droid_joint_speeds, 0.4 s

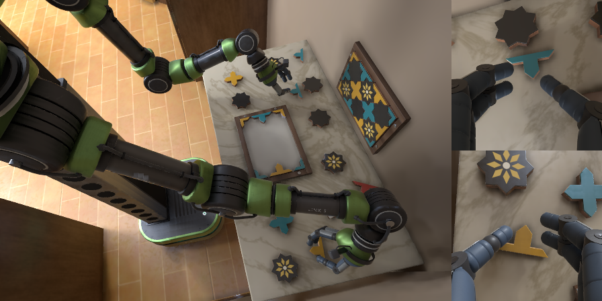R joints 19 42 51 -40 -101 -135, 557 -465 891, -55 11 -83, -10 97 20, 30, tips 0 -24 145, 12 23 147, -12 23 147. L joints -5 9 101 34 -82 67, 644 122 901, 66 3 -75, -22 -95 -23, 29, tips 0 24 145, 12 -23 146, -12 -23 146. Torso joints 624. Camera 382 -495 1670, -2 46 -89, 98 -18 -12

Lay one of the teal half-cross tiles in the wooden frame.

[0.00, -0.01, 0.02, 0.00, -0.01, -0.01, 0.76, 0.000, 0.000, 0.000, 0.000, 0.000, 0.000, 0.000, 0.000, 0.000, -0.01, 0.10, -0.19, 0.01, 0.08, -0.06, 0.77, 0.000, 0.000, 0.000, 0.000, 0.000, 0.000, 0.000, 0.000, 0.000, 0.000]
